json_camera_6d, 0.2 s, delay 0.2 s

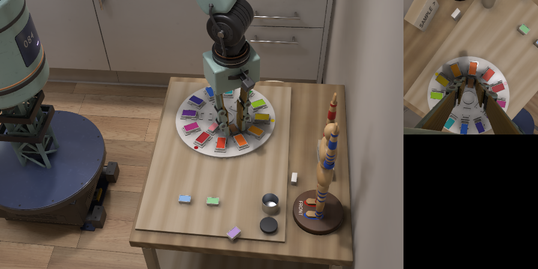R 84 -30 1462, 6 66 75, -92 32 -21, 33. Camera 1129, -6 -66 -75
{"arm": {"position": [0.084, -0.030, 1.462], "rotation": [0.376, 0.680, -0.630, -0.925, 0.320, -0.206], "gripper": 0.033}}

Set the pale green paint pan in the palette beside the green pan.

{"arm": {"position": [0.077, -0.029, 1.427], "rotation": [0.475, 0.639, -0.605, -0.878, 0.394, -0.273], "gripper": 0.033}}
